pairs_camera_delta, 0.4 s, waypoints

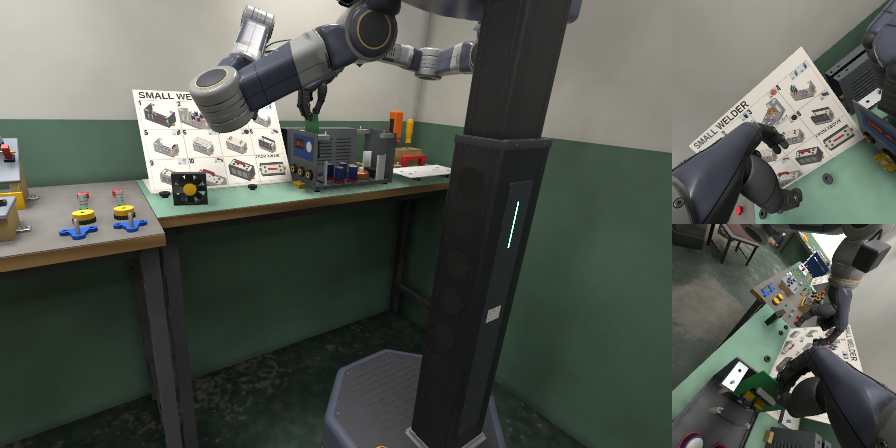R -75 -322 1094, -12 89 44, -84 15 -53, 0, tips 16 40 124, 24 53 125, 7 52 126, -10 43 56, -22 42 51. L -241 -305 1016, -5 94 34, 54 31 -78, 60, tips 15 -10 124, 24 -84 125, 6 -84 125, -10 -41 66, -21 -40 59. Base. Camera 1104, 5 -94 -34

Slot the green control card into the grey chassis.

R: position x=-1 y=-2 z=+2 rotation rx=-0.4 ry=-4.1 rz=+3.2 thumb thumb_x=+1 thumb_y=+13 thumb_z=-5 index index_x=-2 index_y=-6 index_z=-2 middle middle_x=-2 middle_y=-7 middle_z=-3 ring ring_x=+0 ring_y=+0 ring_z=+0 little little_x=+0 little_y=+0 little_z=+0 | L: position x=+0 y=+0 z=+0 grip=+1 thumb thumb_x=+0 thumb_y=+0 thumb_z=+0 middle middle_x=+0 middle_y=+0 middle_z=+0 little little_x=+0 little_y=+0 little_z=-1
